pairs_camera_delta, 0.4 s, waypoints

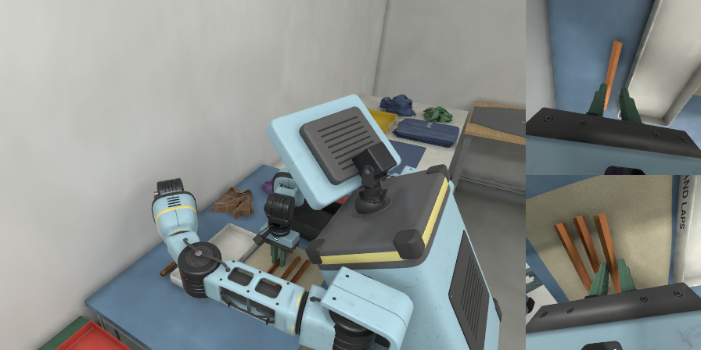R 50 270 1095, 0 87 49, -84 -27 48, 18. L -264 228 1118, 1 87 50, 85 25 -46, 24. Base. Camera 821, -1 -86 -50

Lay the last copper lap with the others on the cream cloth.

R: position x=+0 y=+3 z=+2 grip=-6 | L: position x=-6 y=+1 z=+6 rotation rx=+0.1 ry=-0.2 rz=+0.3 | base forward=+0 left=+0 turn_left=+0.0
